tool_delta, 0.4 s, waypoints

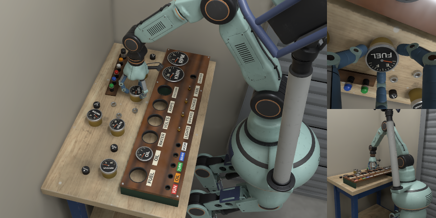R -52 1039 997, 0 100 -1, -40 0 -92, 55, tips 0 -35 147, 32 18 147, -30 17 147. Camera 1084, 4 75 66, 100 -5 0

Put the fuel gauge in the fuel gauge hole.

R508514461500500502481t500520493i478488491m520489491
